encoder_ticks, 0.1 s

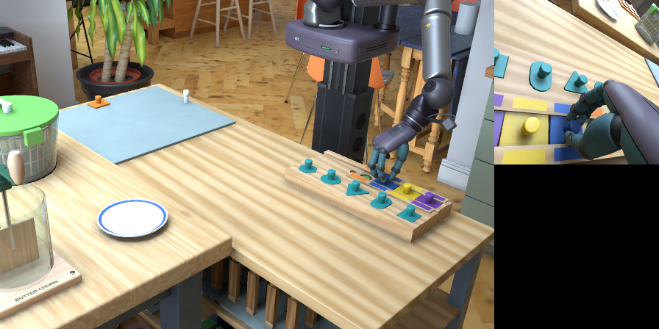R joints -93 81 -49 67 14 48 94, 387 493 60, 3 0 -100, 90 -44 2, 12, tips 15 32 124, 24 59 125, 6 61 125, -10 43 56, -22 42 51. Torso joints 845. Base. Camera 1577 1157 751, -64 -62 -46, -71 70 4
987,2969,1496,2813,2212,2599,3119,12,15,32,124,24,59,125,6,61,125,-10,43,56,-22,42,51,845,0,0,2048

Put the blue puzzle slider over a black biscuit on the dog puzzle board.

988,2971,1496,2808,2213,2601,3120,0,17,40,122,23,54,124,6,57,123,-10,42,57,-21,42,51,845,0,0,2048
